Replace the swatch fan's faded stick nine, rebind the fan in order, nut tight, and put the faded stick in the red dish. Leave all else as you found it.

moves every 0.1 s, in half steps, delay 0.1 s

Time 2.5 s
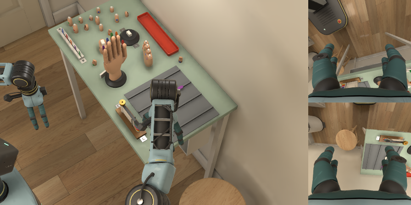C558 R501795409500600500437500577112t519434631i519566631m481566631r481434631e491753334 L390832449500600500491500600112t519566631i519434631m481434631r481566631e313782445

L486510480500578500500
L491506486500550500500
hold
hold
hold
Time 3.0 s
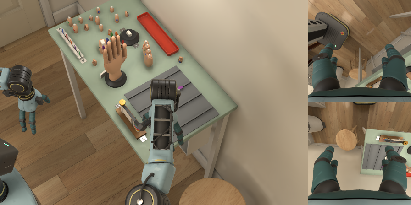C558 R501795409500600500437500577112t519434631i519566631m481566631r481434631e491753334 L388833447500600500527500596112t519566631i519434631m481434631r481566631e312782444

hold
hold
hold
L499498496
hold
hold
L499498496
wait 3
B503501499
B512504498
B524508496
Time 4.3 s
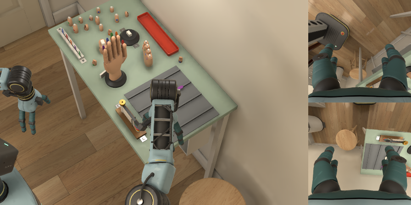C558 R502795409500600500437500577112t519434631i519566631m481566631r481434631e491753335 L389833447500600500527500596112t519566631i519434631m481434631r481566631e313782445

B535511494
B544514493
B551516492
B555517491
B555517490
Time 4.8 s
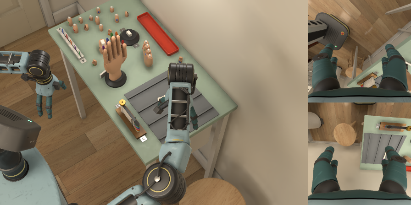C558 R515795425500600500438500579112t519434631i519566631m481566631r481434631e501754348 L403833465500600500529500596112t519566631i519434631m481434631r481566631e324782462

B553516491
B547515492
B539512494
B528509495
B516505497
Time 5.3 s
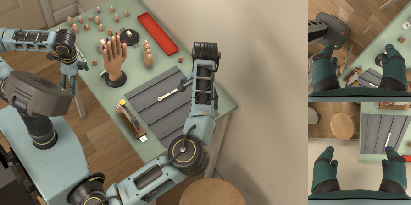C558 R533795443500600500441500581112t519434631i519566631m481566631r481434631e518753368 L422833487500600499532501595112t519566631i519434631m481434631r481566631e345782487

hold
hold
hold
hold
hold
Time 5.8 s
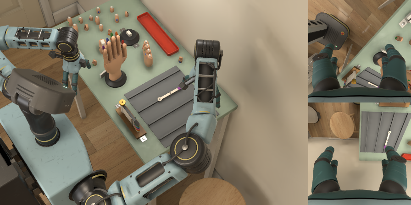C558 R533795443500600500441500581112t519434631i519566631m481566631r481434631e519753369 L422833487500600500532500595112t519566631i519434631m481434631r481566631e346782489

hold
hold
hold
hold
hold
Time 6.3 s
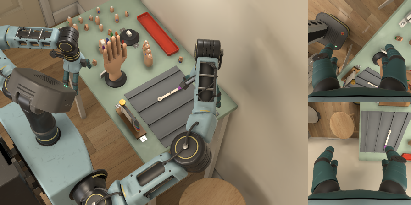C558 R533795444500600500441500581112t519434631i519566631m481566631r481434631e518753369 L422833487500600500532500595112t519566631i519434631m481434631r481566631e346782489

hold
R490504501500510500500t500511500i500490500m500490500r500510500 L509500511t500489500i500511500m500511500r500489500
R479510502500522500500t500512500i500488500m500488500r500512500 L518498524t500488500i500512500m500512500r500488500
R457522508500540500500t500511500i500489500m500489500r500511500 L525500536t500489500i500511500m500511500r500489500
R441532513497558500500t500510499i500490499m500490499r500510499 L524500538t500489499i500511499m500511499r500489499
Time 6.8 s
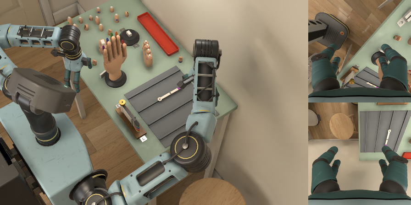C558 R531797444500600500449500586093t519446631i519555632m481555632r481445632e518754370 L425833491500600499532500595094t519554631i519445631m481445631r481555631e348781491

R425542519497572500500t500511500i500489500m500489500r500511500 L518500527t500489500i500511500m500511500r500489500
R416546521497582500500t500511500i500489500m500489500r500511500e488498520 Lt500489500i500511500m500511500r500489500
R410548521497586500500t500511500i500489500m500489500r500511500 Lt500488500i500512500m500512500r500488500
R409548519497590500500t500504500i500491500m500491500r500509500 Lt500488500i500511500m500511500r500489500
R409548519497590500500t500504500i500496500m500496500r500504500 L500498497t500488500i500511500m500511500r500489500
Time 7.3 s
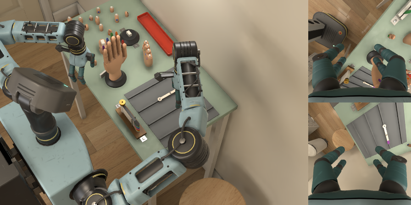C558 R516805449500600498496502600065t519460631i519542631m481542631r481458631e517754373 L427833494500600500532500595064t519539631i519459631m481459631r481541631e350780493

R409550522497590497500t500501500e476500536 Lt500489500i500512500m500512500r500488500
R409550522497590497500t500508499i500491499m500491499r500509499e471498540 Lt500495500i500511500m500511500r500489500
R410548524497590497500t500501500i500499500m500499500r500501500e466498544 Lt500496500i500505500m500505500r500495500
R409548522497590497500t500507499i500489499m500489499r500511499e465502545
R409548522497590497500t500497500i500502500m500502500r500498500e462504548 Lt500493499i500508498m500508498r500492498
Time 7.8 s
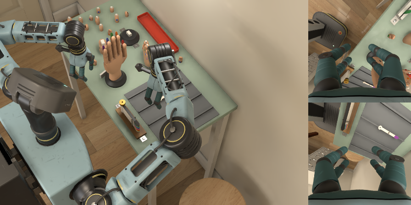C558 R498815454500600495556504583054t519465631i519535631m481535631r481465631e512753380 L427833495500600500532500595039t519527631i519472631m481472631r481528631e350780493

R409548522499590496500e459504548 Lt500499500i500502500m500502500r500498500
R409548522499590496500e455504549
R409548522498590494500
R412548522498588494500
R416546521498584494500
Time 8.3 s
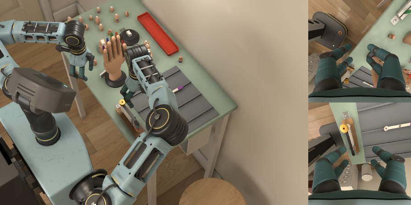C558 R479825459500600493594503534058t519463631i519536631m481536631r481464631e503754390 L427833494500600500532500595034t519525631i519475631m481475631r481525631e350780493

R422542519499578496500
R436534514499562496500
R454524510500546497500
R474514503499526498500e478504514
R487506500
